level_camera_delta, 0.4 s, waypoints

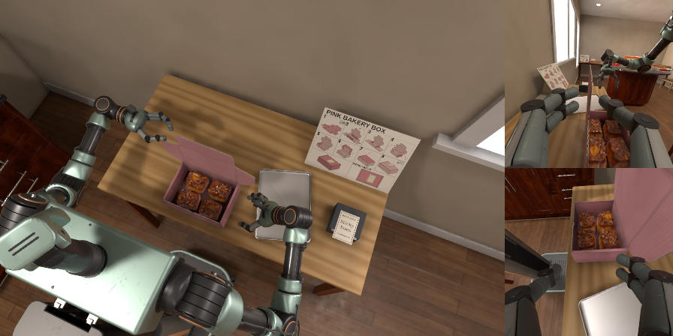R -11 1206 320, -65 71 27, 38 0 92, 80, tips 0 -49 145, 12 48 146, -12 48 147. L -297 1093 575, 92 3 -39, -39 -3 -92, 28, tips 0 23 145, 12 -22 146, -12 -22 146. Base. Camera 2208, 0 93 37, 100 -1 0

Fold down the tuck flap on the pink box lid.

R503502502500500500501t500499500i500499500m500500500 L504501502501500500499t500500500i500500500m500500500
